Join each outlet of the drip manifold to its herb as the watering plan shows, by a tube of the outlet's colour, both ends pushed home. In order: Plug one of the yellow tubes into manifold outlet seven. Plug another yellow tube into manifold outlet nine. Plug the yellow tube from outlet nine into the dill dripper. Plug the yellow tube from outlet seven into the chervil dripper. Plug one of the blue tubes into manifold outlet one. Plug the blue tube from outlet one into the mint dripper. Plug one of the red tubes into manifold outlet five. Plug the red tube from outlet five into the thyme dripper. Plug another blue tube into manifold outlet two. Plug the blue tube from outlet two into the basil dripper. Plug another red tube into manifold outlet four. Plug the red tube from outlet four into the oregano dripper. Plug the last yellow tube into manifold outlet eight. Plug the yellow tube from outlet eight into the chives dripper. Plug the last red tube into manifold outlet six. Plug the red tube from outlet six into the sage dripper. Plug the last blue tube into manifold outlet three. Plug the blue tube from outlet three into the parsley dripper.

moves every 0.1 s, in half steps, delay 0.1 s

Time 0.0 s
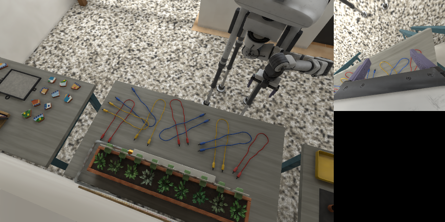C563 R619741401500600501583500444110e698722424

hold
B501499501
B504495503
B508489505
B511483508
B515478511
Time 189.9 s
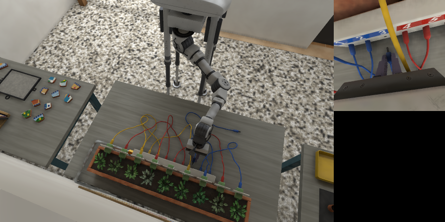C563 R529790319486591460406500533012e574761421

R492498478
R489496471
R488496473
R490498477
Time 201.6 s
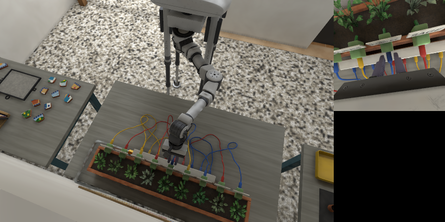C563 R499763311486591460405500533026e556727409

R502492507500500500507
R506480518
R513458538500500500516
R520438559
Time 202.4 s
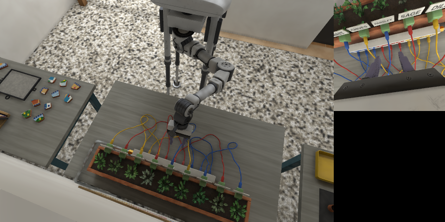C563 R507746335486590460405500532049e575719421

R539452609
R537454605
R531462587
R520474562502500501500
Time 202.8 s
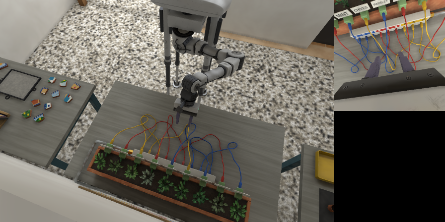C563 R515735358486590459405500532049e587715435

R510486533
R503496512
hold
hold
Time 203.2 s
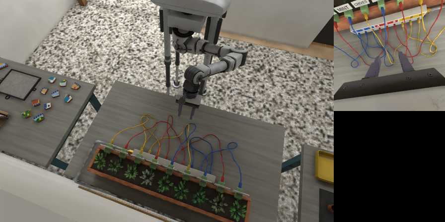C563 R516734361486591460405500532049e589715438

hold
hold
hold
hold
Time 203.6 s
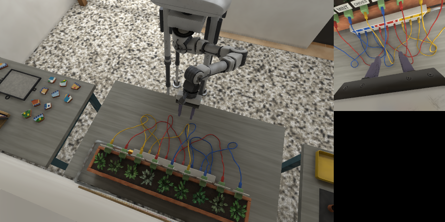C563 R516734361486591460405500532049e589715438

hold
hold
hold
hold
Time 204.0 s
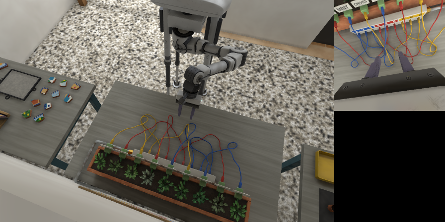C563 R516734361486591460405500532049e589714438

done
